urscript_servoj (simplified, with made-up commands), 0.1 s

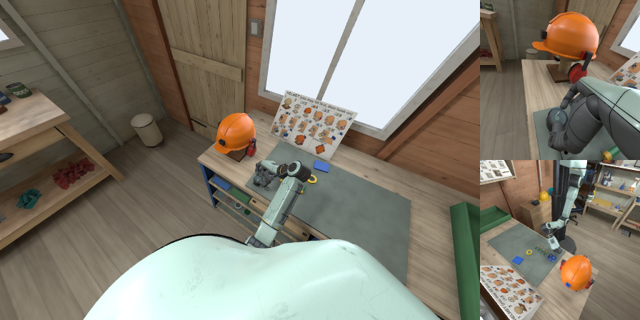R joints 70 15 102 41 -100 -27, 394 -386 55, 14 35 -93, 93 -36 0, 19, tips 22 30 129, 23 82 131, 8 53 78, -14 51 69. Torso joints 586. Base. Head -36 52. Camera 91 -45 780, 50 -36 -78, -59 -81 0
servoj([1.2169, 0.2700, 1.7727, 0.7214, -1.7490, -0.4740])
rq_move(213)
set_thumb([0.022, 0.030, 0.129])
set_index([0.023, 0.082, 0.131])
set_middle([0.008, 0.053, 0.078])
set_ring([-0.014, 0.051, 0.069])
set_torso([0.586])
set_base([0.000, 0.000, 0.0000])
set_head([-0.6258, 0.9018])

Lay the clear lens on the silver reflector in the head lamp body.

servoj([1.2028, 0.2549, 1.8090, 0.6817, -1.7341, -0.4912])
rq_move(246)
set_thumb([0.022, 0.033, 0.128])
set_index([0.023, 0.077, 0.129])
set_middle([0.008, 0.054, 0.078])
set_ring([-0.013, 0.051, 0.069])
set_base([0.000, 0.000, 0.0001])
set_head([-0.6234, 0.9018])
